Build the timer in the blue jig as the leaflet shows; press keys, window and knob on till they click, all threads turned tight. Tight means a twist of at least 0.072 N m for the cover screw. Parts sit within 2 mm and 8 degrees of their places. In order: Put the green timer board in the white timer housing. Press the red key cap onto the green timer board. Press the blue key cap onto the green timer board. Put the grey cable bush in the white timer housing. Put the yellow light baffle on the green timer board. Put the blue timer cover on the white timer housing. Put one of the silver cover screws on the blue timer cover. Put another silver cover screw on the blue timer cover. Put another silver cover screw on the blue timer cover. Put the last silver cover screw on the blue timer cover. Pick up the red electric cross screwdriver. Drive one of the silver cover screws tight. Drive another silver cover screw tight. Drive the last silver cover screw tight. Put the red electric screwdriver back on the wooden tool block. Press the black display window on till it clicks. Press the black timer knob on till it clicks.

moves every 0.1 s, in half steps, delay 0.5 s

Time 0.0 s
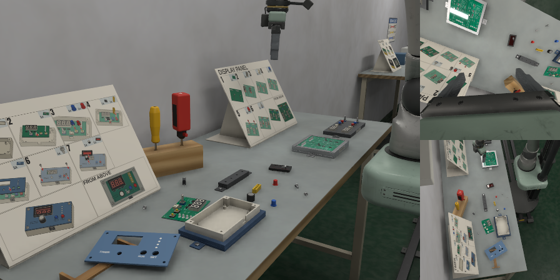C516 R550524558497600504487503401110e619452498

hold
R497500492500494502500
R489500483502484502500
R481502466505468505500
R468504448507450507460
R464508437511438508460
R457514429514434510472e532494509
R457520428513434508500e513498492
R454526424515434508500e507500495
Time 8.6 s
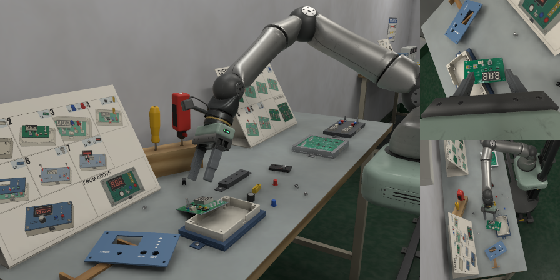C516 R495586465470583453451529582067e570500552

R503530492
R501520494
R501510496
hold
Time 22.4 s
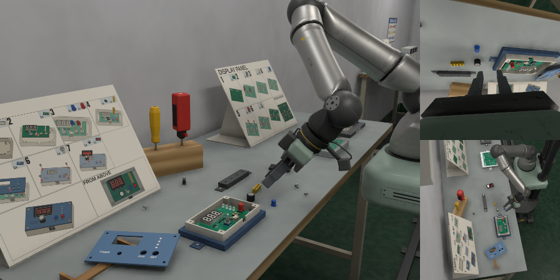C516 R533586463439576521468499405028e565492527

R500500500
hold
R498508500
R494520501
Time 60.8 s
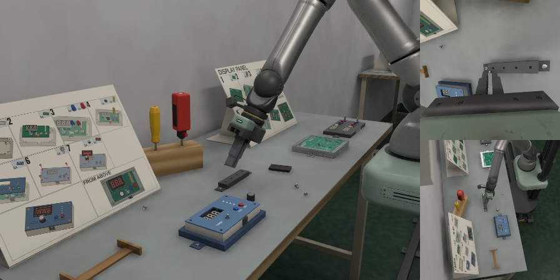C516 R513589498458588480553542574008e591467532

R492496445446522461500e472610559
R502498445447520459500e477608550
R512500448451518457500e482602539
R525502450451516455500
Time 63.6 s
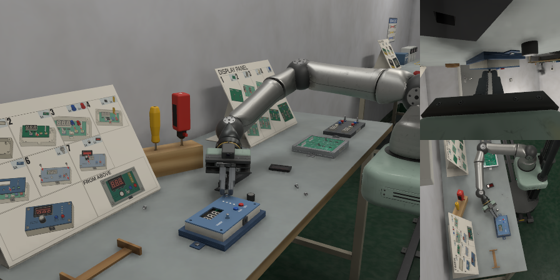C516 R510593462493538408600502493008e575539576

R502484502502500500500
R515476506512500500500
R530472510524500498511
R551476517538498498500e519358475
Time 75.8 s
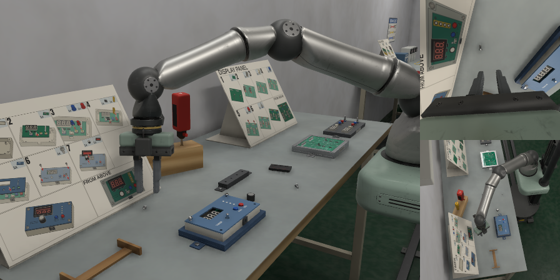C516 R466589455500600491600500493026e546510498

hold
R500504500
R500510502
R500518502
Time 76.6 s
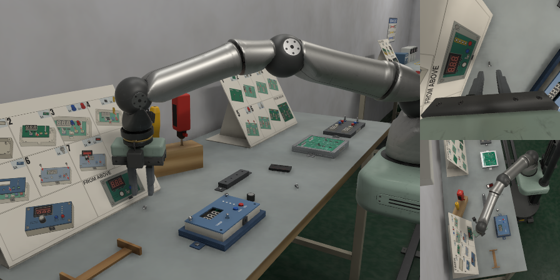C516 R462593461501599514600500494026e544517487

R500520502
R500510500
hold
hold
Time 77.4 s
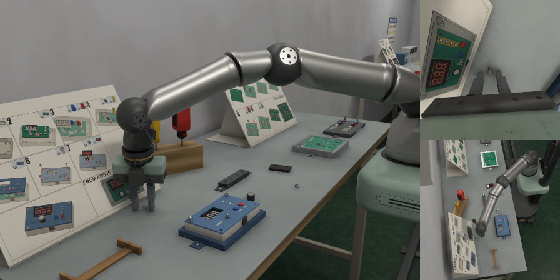C516 R462603462501599514600500492026e543522487

hold
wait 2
R502492498498500498500
R505484495493498497500
R520472483483494494500e503474532
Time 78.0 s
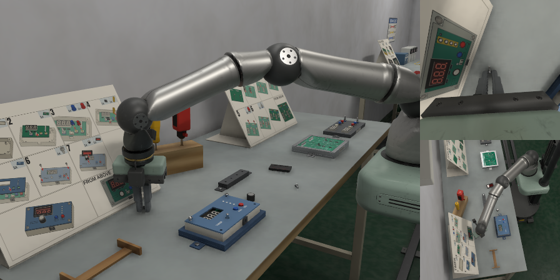C516 R462603462501599514600500492008e543522487

R536464468470488488500
R554460454455482482500
R568462441444478480500
R573464435441478480500
R575468432437478481500e504510582
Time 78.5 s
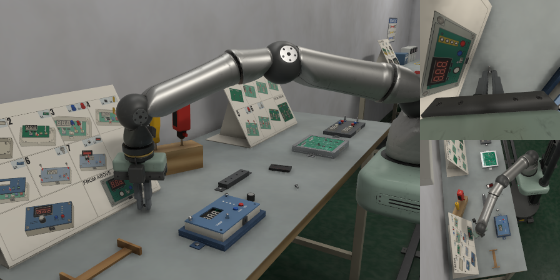C516 R463601461502599510600498494008e543521488

R577476432435478483500e503530587
R577480432433480488500e502544583
R577486430434482490500e501564575
R575494434434484490500e500586567
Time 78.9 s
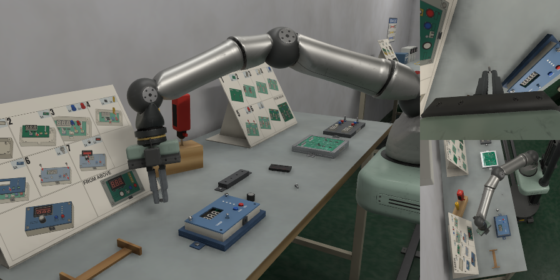C516 R476592450515596477599487511008e545514501

R565504444440488493500e500592553
R550510456451492495500e502590538
R532514471469496496500
R516514486484498498500
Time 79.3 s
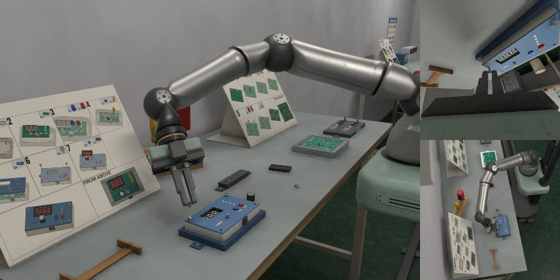C516 R493587435531573439594487533008e545518519

R505508495
hold
R500502500
hold
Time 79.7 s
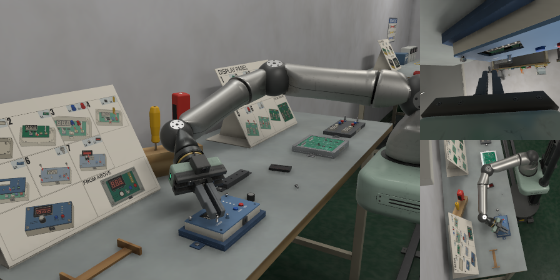C516 R506588424540543419590499544008e546536530

hold
hold
R500502500
R500504500
R500506500
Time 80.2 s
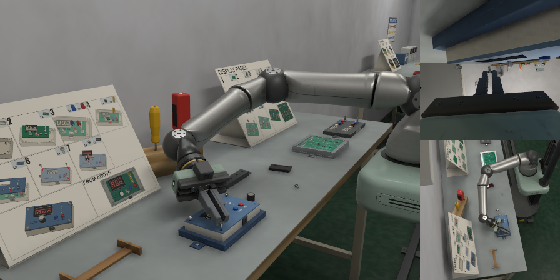C516 R507590423540539417590500544008e546541532

R500506500
R500506500
R500506500
R500506500499500496500
R498506500
R498504500500500498500
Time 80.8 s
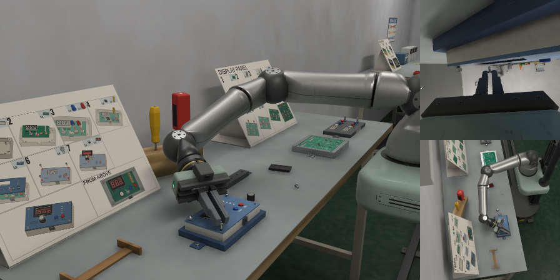C516 R507591423540539417590500544008e546542531

R500502500
hold
hold
R500498500500500498510
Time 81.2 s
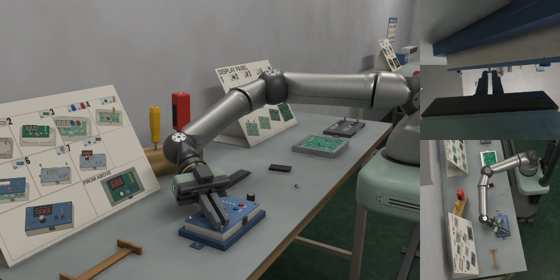C516 R507592423541539417590499544008e545543531

R500498500500500498507
R500500500500500500500
hold
R500498500
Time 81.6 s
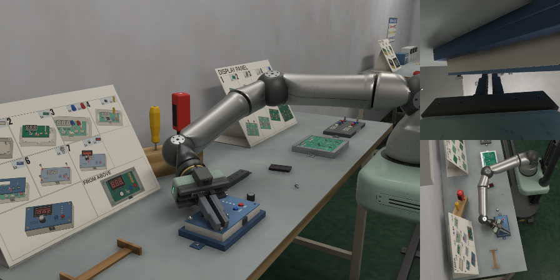C516 R507593423541538417590499544008e545543531

R500490502
R505482505
R515474520502502502500
R526470539502504502500
R540478563504506501500e537466575
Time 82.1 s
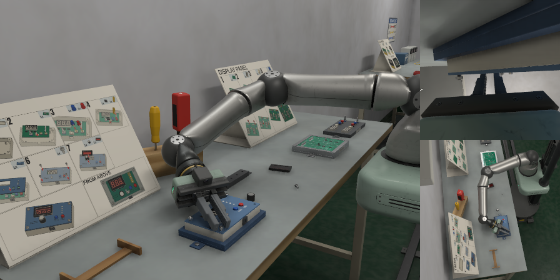C516 R507593423541538417590498544015e545543531

R552488579507508503511e552466591
R559494586507508503500e560462590
R560498588507506503500e565462583
R560500588507506503500e570466579
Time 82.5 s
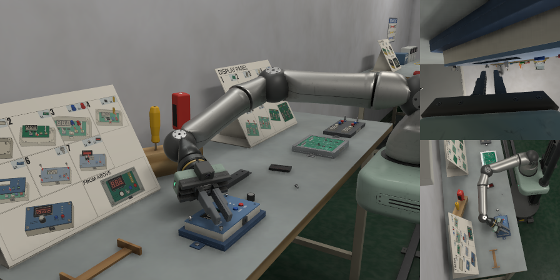C516 R508589425541539417590498544015e547540534

R560502588507508503500e576466574
R559504586506506501500e576468566
R559506586506506501500e582470561
R560508588507506503500e587470556
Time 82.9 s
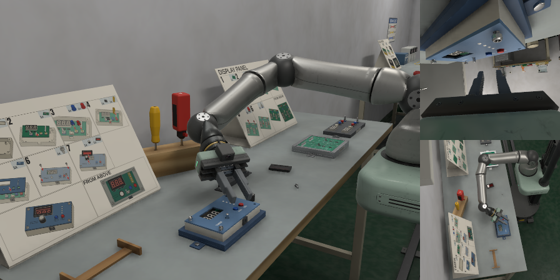C516 R519586441535543417592499538026e557532552

R560508588507506503500e588468548
R559510586506508501500e591472543
R557512585508508501500e593478539
R555514583508506503500
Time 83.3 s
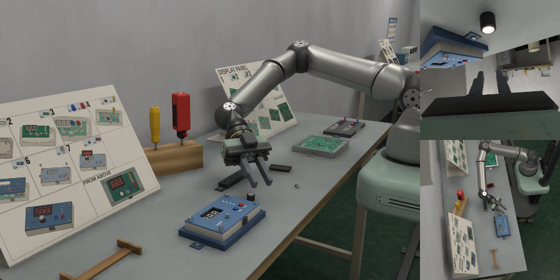C516 R532586460529548417595499532026e574524569

R552514575506506501500
R539510557504504499500
R524506537504502501500
R511504517
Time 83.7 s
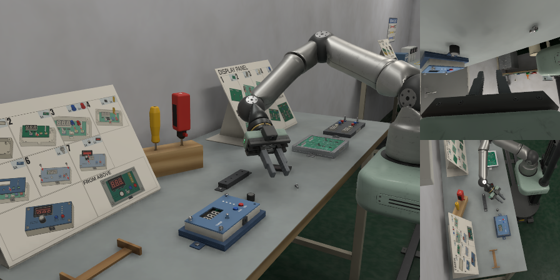C516 R544587478524552418596500527026e594517580

hold
hold
hold
R500508498
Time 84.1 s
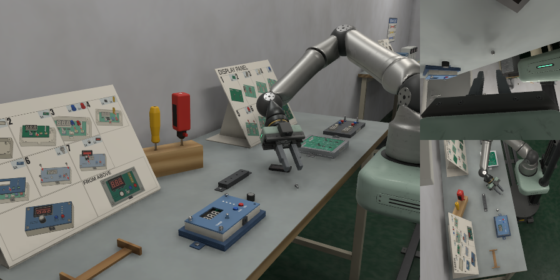C516 R556590495518556419598500522026e612513586

R501518494e495518505
R501528490
R502536488
R502534490
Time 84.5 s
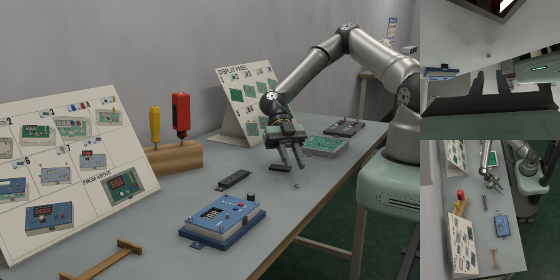C516 R558591498517557420598500521026e615512586

R503528492
R501518494
R499510496
hold
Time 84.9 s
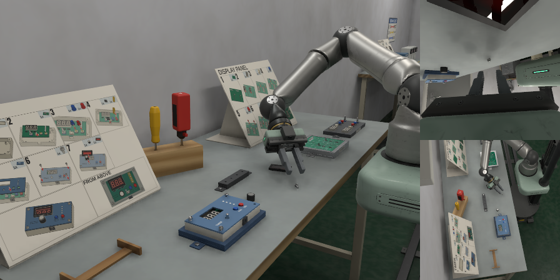C516 R558594497517557420598500521026e613515586

R500502500
hold
hold
R500500500500500500474
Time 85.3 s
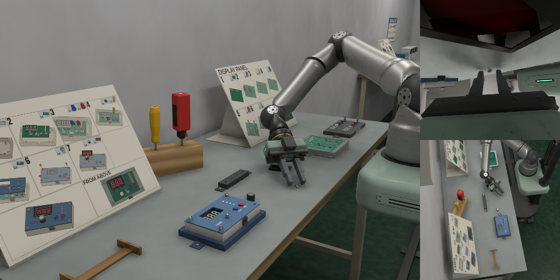C516 R558601495517557420598500521026e610518587

hold
hold
hold
R500498500
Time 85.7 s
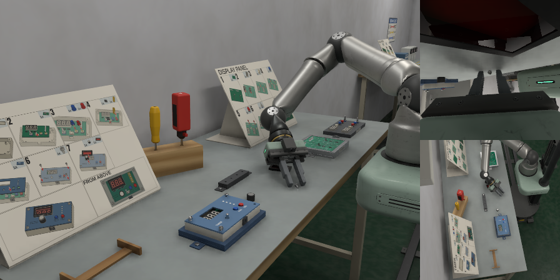C516 R558602495517557420598500521026e609519587

R498492498
R497486496502500502500
R490480487512496510500
R480472473521492519500
R469470456530488528500e456412448
R460472447537484535500e444392421
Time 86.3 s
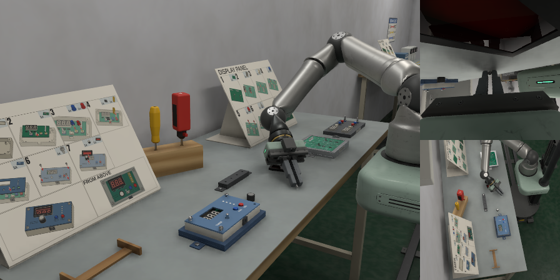C516 R558601495517557420598500521008e609519587

R455476442542480538500e435374388
R454480438546478538500e437372360
R452482436548476535500
R454484436547476531500
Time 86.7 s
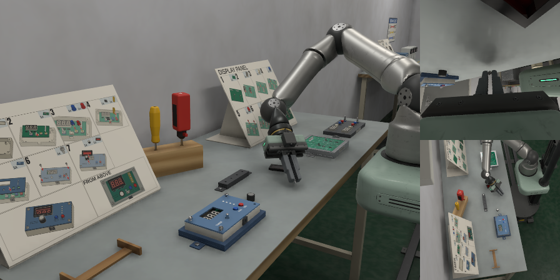C516 R556597492515565426597506525008e606509583

R455488440547476529500e466430339
R455490442545476528500e468462363
R458496446546476524500e467478369
R460498445547476519500
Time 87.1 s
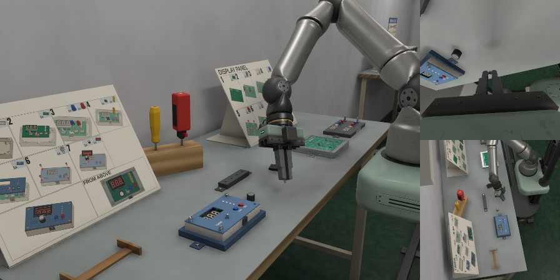C516 R546592479503588452588521543008e593483559

R462504451543478518500
R468514460539482515500
R480518473528488510500
R490516487515494506500
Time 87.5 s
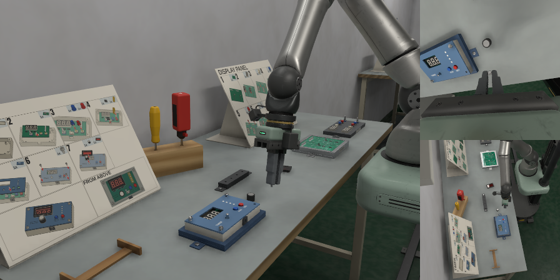C516 R536589465488598484572520566008e584467524

R497510496
R500506498502498500500
hold
hold
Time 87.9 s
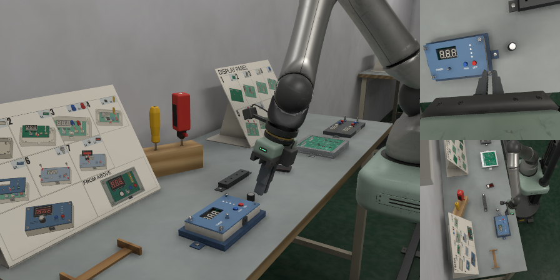C516 R528590454475596513558504581008e576469500

hold
hold
hold
R500500502
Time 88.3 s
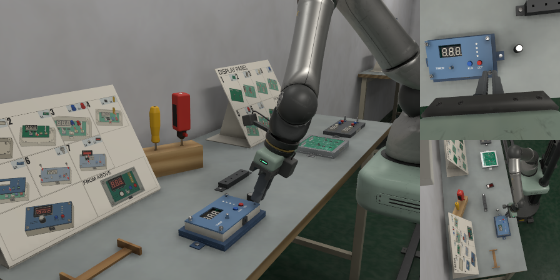C516 R527592452471594519556500583008e573471496

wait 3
R500502500498500502500
R500504500496500503500
R500506500
R500506500
R500506500
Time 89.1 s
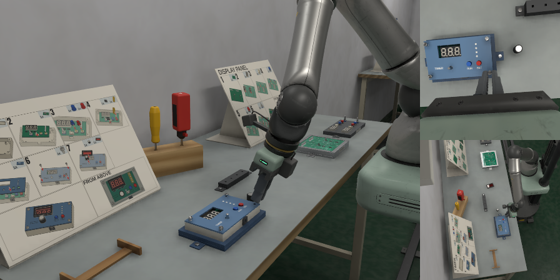C516 R527592453472594519556500583008e573471496

R500506500
R500504500504500497500
R500504500507500493500
R500502500505500495500
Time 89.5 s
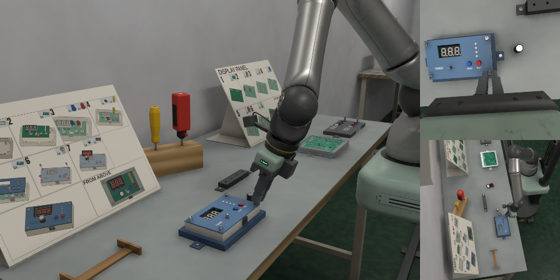C516 R527593453471594518556502583008e573471496

hold
hold
R500500498500500500510
R500500498500500500507
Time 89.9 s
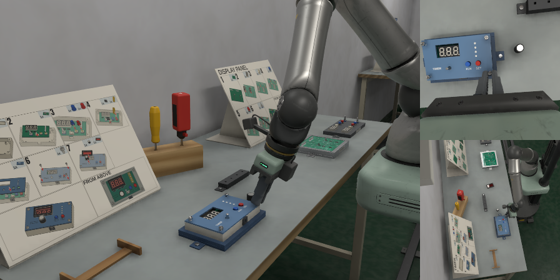C516 R527594453471594519556500583008e572472495

R500500500
hold
R500496502
R499486504500498500500
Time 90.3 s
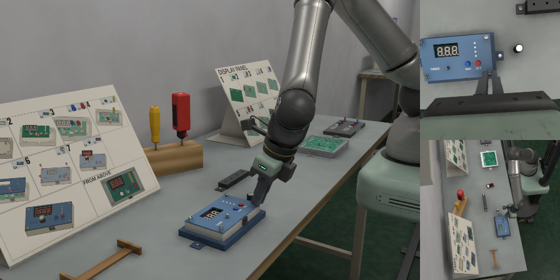C516 R527594453473594521556497583008e571473495

R493472519500492500500
R485456539500486502500
R478448558500478502500e546466552
R472446573500472502500e553466561
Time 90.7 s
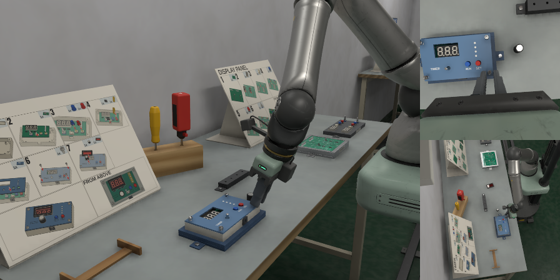C516 R527595453473594521556497583015e571473495

R468446584501470504540e559468560
R468448586501468504540
R468452588501468504540
R466454588501470504520
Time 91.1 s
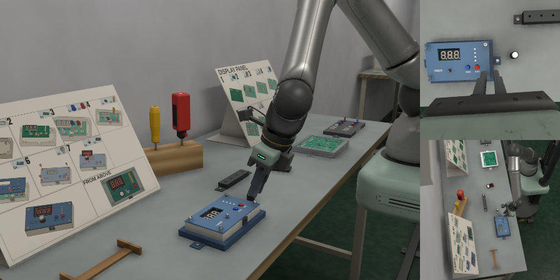C516 R525588457471594519551498586015e576469499

R466456588501470504500
R465458590501468504500e539504571
R465462592501468504500e531516584
R465466594501468504500
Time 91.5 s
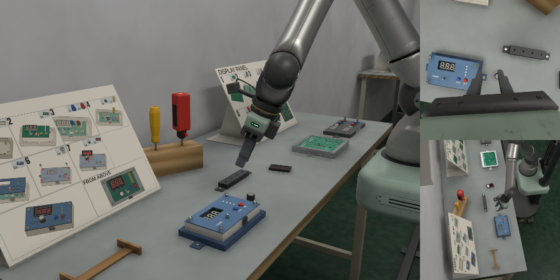C516 R518576474466593512530498596048e589461512

R465468594499466504500
R463472594498466502500
R464478596498466502500
R463484594499466504500e507576602
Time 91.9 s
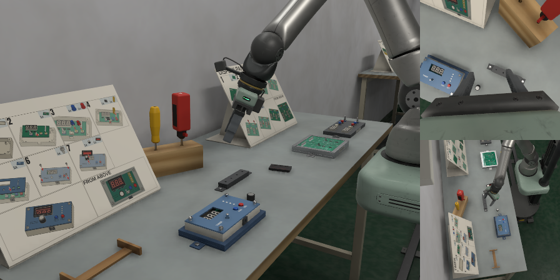C516 R511566494461592504506499600068e599460525

R465488592499466504500e502582593
R465494590499466504500e495584578
R472498573499472504500
R481502551498482502500
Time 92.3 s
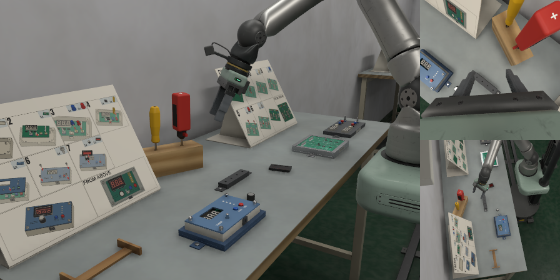C516 R503559515459591493481499598068e604468547

R488500526500490500500
R495502509500496500500
hold
hold
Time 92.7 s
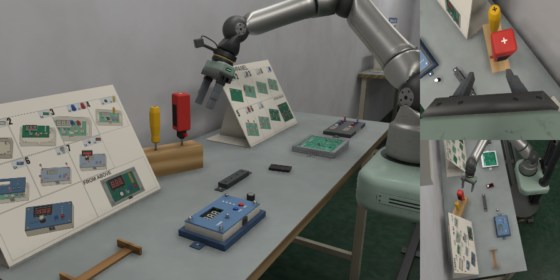C516 R495556536460590480456500590068e605486568

hold
R489504494
R478510487
R464520475
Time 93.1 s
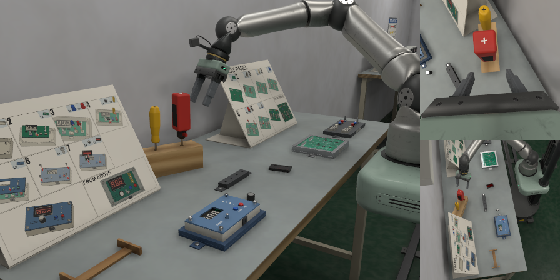C516 R492556543462589476447501585068e603493572

R453526469
R449526469
R455520472e453520485
R467514479e466516489
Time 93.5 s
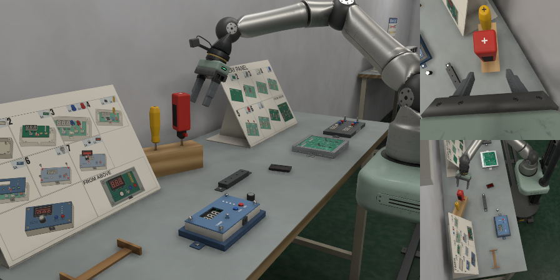C516 R492556543462589476448500585068e603493572

R480510487e479510493
R491504495
hold
hold
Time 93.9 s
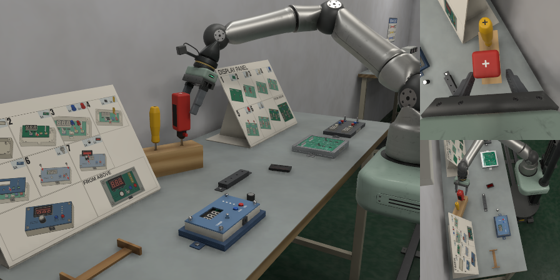C516 R482562536462589476447501585068e592496569

R500500500500500500460
R500500500500500500460
R500500500500500500460
R500500500500500500460
